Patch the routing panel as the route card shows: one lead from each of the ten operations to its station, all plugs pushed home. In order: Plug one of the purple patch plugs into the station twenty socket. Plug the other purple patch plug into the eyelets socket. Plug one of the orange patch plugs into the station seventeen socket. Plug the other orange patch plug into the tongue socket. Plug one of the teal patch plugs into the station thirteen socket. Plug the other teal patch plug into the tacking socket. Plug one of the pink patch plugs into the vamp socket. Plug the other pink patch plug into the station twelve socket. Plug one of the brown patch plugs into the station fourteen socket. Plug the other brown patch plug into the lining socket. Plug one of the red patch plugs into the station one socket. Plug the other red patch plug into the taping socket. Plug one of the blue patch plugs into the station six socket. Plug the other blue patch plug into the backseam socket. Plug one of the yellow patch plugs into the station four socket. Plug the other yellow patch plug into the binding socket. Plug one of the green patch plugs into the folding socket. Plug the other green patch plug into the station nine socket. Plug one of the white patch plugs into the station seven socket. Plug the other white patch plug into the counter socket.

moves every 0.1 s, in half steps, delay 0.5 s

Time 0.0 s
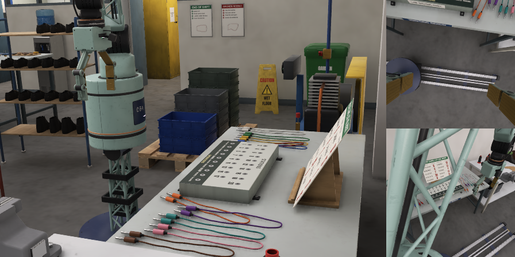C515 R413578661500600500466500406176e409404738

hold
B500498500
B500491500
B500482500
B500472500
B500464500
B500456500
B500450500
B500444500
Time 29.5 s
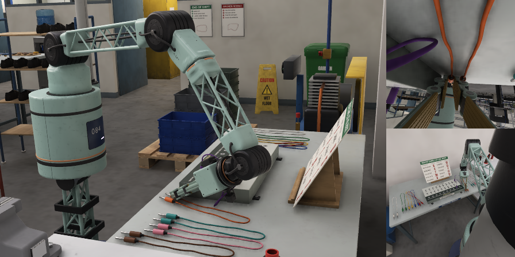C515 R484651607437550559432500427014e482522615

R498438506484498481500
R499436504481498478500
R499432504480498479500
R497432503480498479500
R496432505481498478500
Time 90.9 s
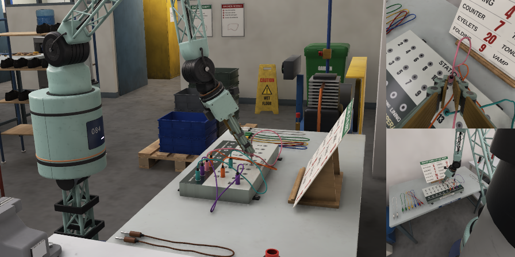C515 R544629652549586514528500404014e476443658

R500500500
hold
R500502500
R500510500
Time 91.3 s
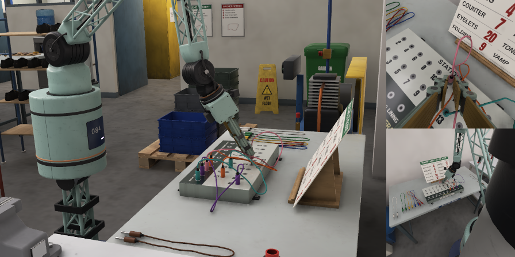C515 R544631651549586514527500404014e477444657

R500516500
R500522500
R500528500
R502526501
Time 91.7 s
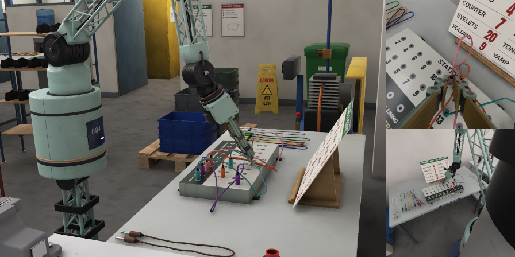C515 R544631651549586514527500404014e477445657

R502528501
R502526501
hold
R502506501
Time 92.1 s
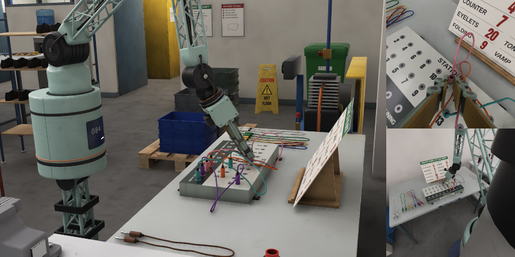C515 R544634652549586514527500404014e478447656

R502498501
hold
hold
hold
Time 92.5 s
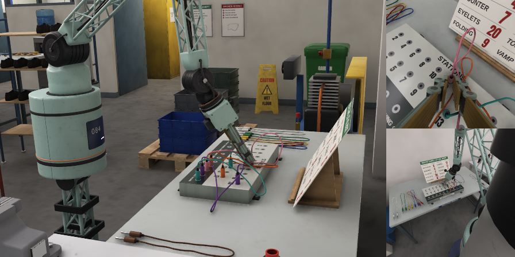C515 R544637652550586514527500404014e480450655

hold
hold
hold
R502498501501500498510
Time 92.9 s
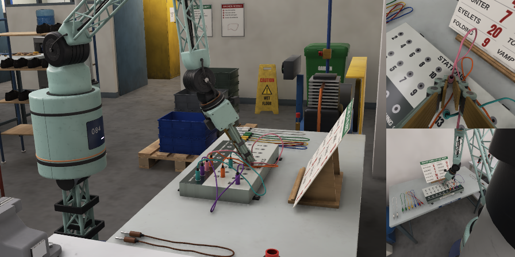C515 R544637652548586514527500404014e480449655

R503498499500498500507
hold
hold
hold
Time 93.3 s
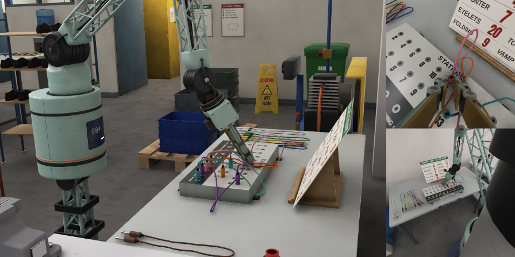C515 R544637652549586514527500404014e480449655

hold
R496492500
R488470498497500501500
R482444495490498505500
